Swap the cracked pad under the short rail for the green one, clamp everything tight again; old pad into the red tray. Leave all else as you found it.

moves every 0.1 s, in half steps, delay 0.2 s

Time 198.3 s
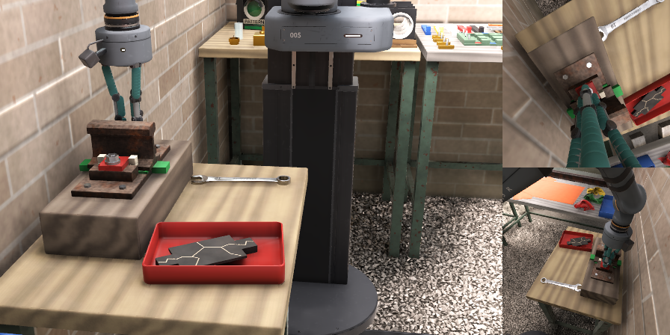C522 R440594533500600501600500495017e480485558

R500500500502610502500
R500500500502604502500
R500500500500564500500
R500500500500522500500
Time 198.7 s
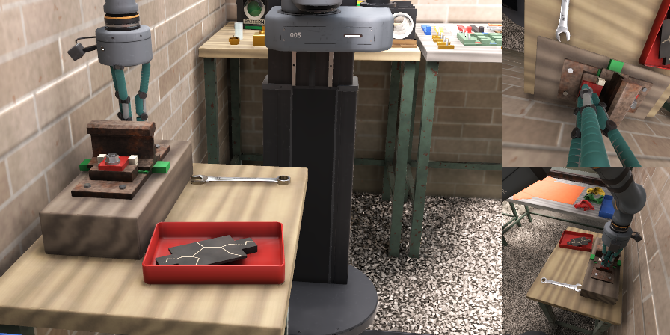C522 R440594533500600501564501423017e482486558

hold
hold
R500500500500452500511
R500500500500402500500
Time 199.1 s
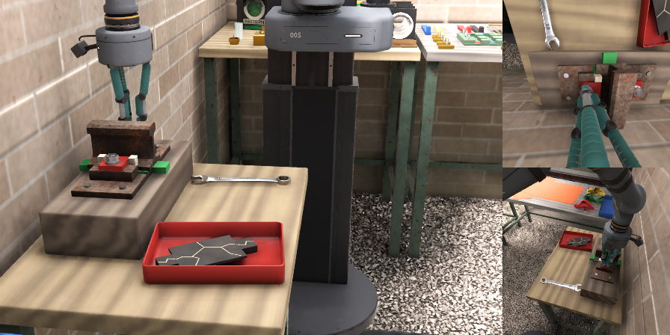C522 R440594533500600501556501417017e482487558

R500500500500386498500
R500500500500386498500
R500500500498386498500
R500500500498384498500
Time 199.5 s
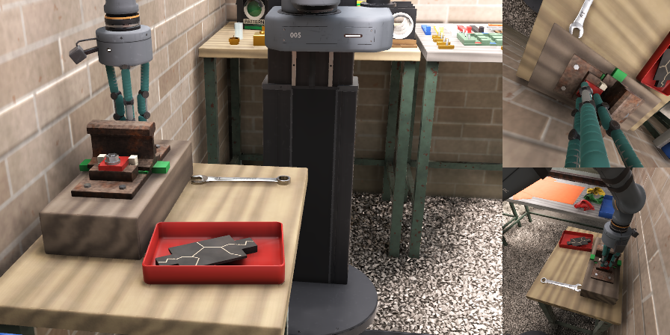C522 R440594533500600501596500472029e481485558

R500500500500386498500
R500500500500386500500
R500500500500386498500
R500498500500386498500
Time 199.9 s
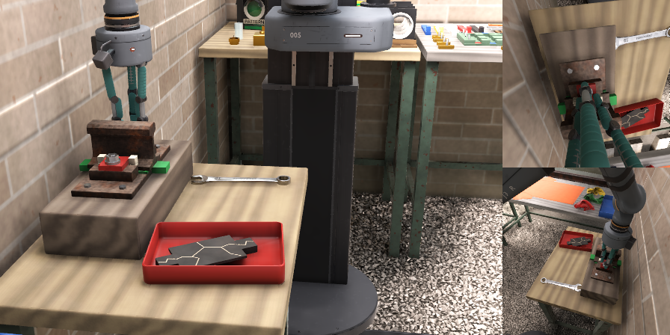C522 R440594533500600501583500556029e479483557

R500500500498386498500
R500500500498386498500
R500500500500386498500
R500500500500386498500e496496501
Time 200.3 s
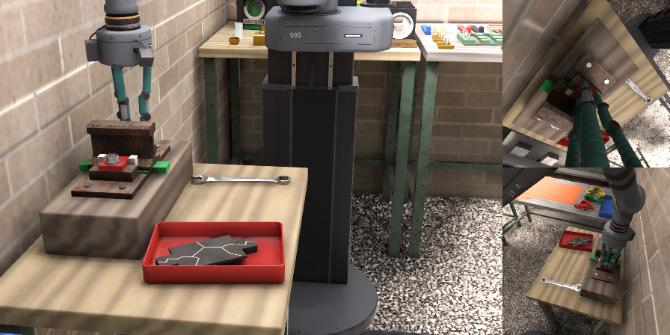C522 R440594533500600501511499599029e477481558

R500500500500386498500
R500500500500386498500
R500500500498386498500
R498500500498384498500
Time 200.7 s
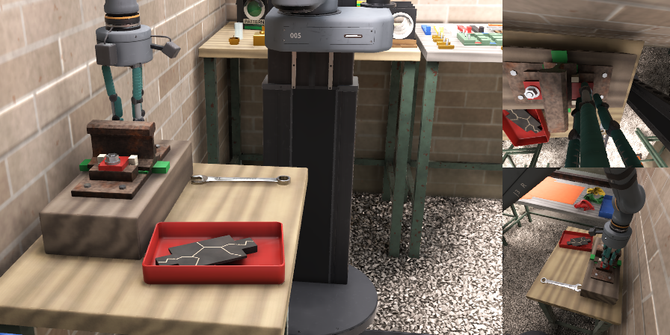C522 R440594533500600501431499573029e476480558

R500500500500386498500
R500500500500386498500
R500500500500386498500
R500500500500384498500
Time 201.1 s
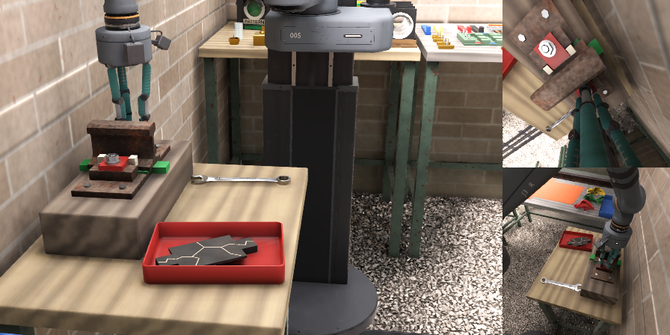C522 R440594533500600501400500494029e473479558

R500500502500386498500
R500500500498394500482
R500500500498432500500
hold
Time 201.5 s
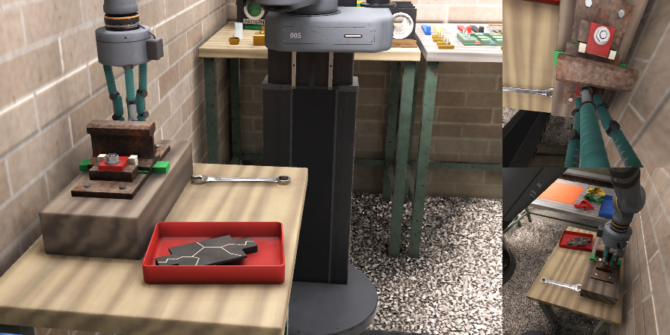C522 R440594533500600501440501420028e471478559

hold
hold
hold
R500500500500508500500
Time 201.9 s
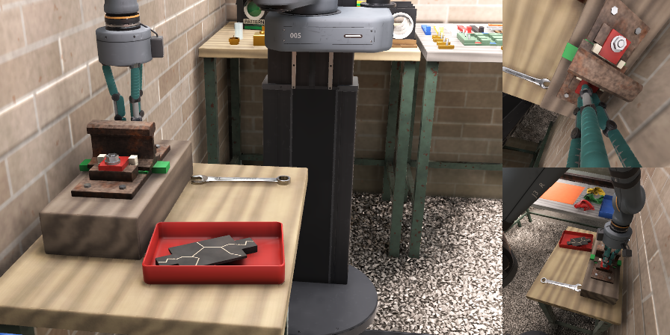C522 R440594533500600500457500410018e471477560

R500500500500548500500
R500500500500592500500
R500500500500610500500
R500500500502612502500
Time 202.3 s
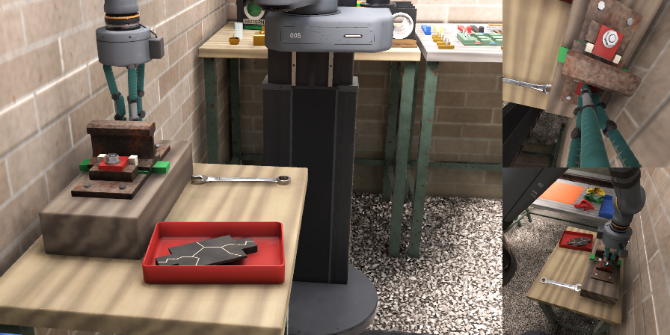C522 R440594533500600500427500431018e471477559

R500500500502616502500
R500500500500614502500
R500500500500614502500
R500500500500614502500
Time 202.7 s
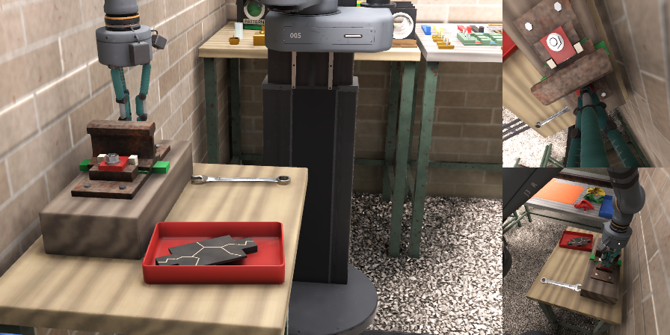C522 R440594533500600501401500510018e473479558

R500500500500614502500
R500500500500616502500e514510498
R500500500500616502500
R500500500500616502500
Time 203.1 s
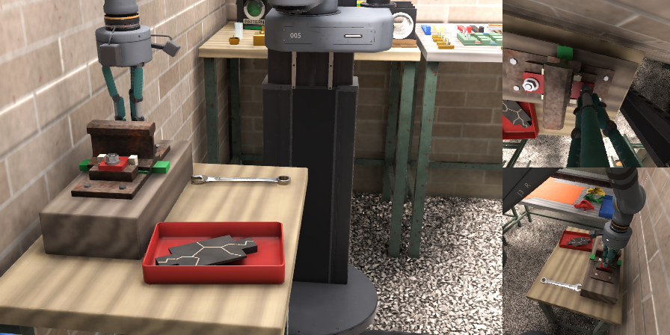C522 R440594533500600501444499583018e475480558

R500500500500614502500
R500500500500614502500
R500500500502614502500
R500500500502616502500
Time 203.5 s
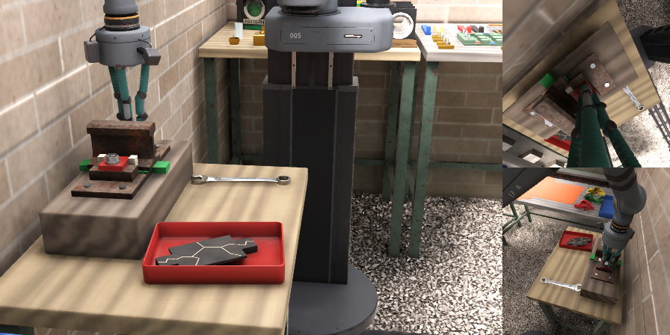C522 R440594533500600500517500599018e477482558

R500500500500614502500
R500500500500614502500
R500500500502614502500
R500500500502616502500
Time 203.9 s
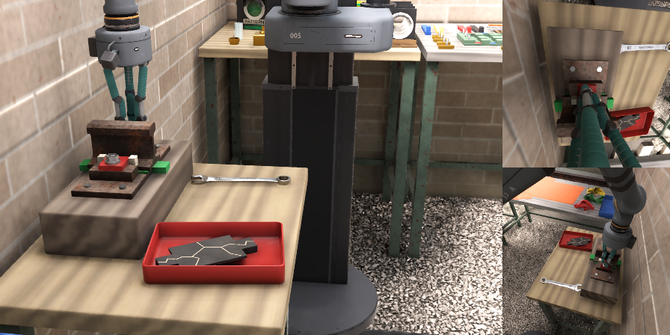C522 R440594533500600500586500551018e479483558

R500500500500616502500
R500500500500614502500
R500500500502614502500
R500500500502606502500
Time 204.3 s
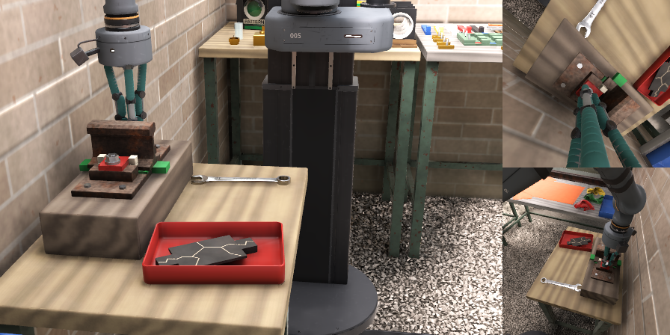C522 R440594533500600500594500466018e480485558

R500500500500566500500
R500500500500524500500
hold
hold
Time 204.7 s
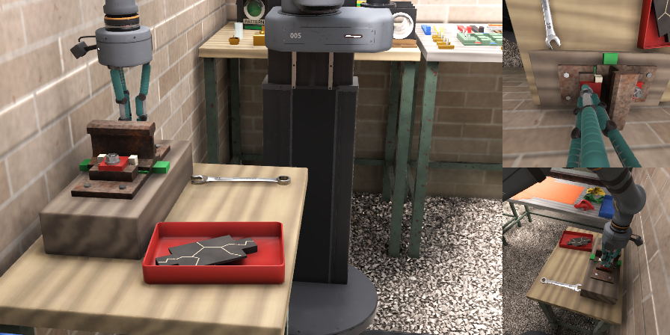C522 R440594533500600501557501418018e482487558

R500500500500452500511
R500500500500402500500
R500500500500386498500
R500500500500386498500
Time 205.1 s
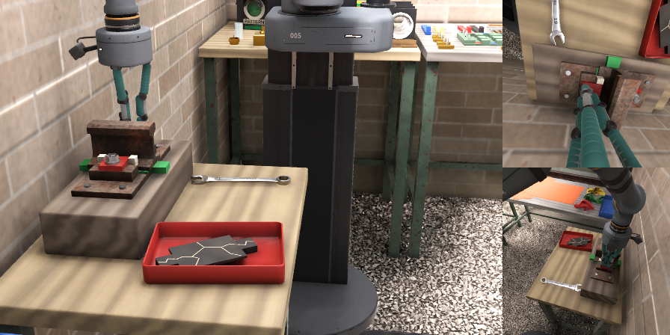C522 R440594533500600501582501443023e481486558

R500500500498386498500
R500500500498386498500
R500500500500386498500
R500500500500386500500
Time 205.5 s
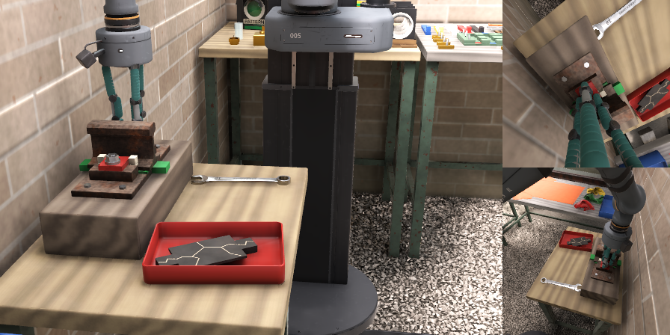C522 R440594533500600501596500526029e479484558

R500500500500384498500
R500498500498386498500
R500500500498386498500
R500500500500386498500
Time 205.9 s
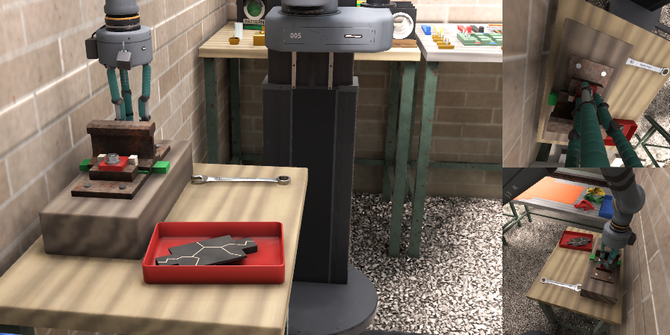C522 R440594533500600501551499586029e478483557

R500500500500384498500
R500500500500386498500
R500500500498386498500
R500500500498384498500
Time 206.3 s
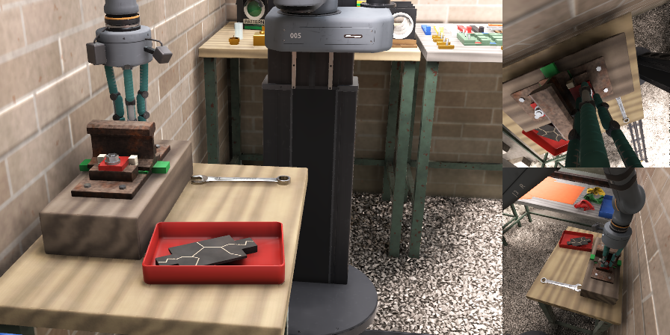C522 R440594533500600501468499595029e476481558

R500500500500386498500
R500500500500386498500
R500500500500386498500e498496502
R500500502500386498500
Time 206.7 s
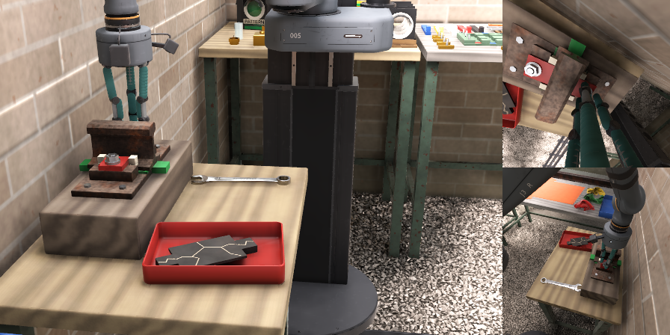C522 R440594533500600501407500536029e474479558

R500500500500386498500
R498500500498386498500
R498500500498386498500
R500500500500392500482
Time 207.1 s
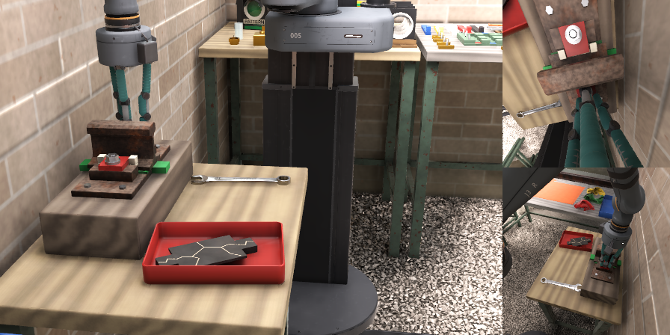C522 R440594533500600501412500452029e473478558

R502500500500432500500
R502500500500478500500
hold
hold
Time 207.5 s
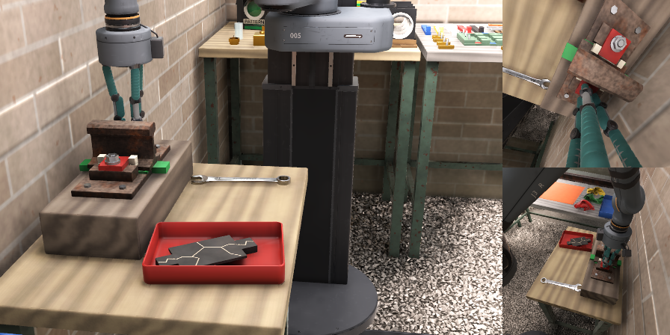C522 R440594533500600501458500409019e471477559

hold
R500500500500508500500
R500500500500548500500
R500500500500592500500
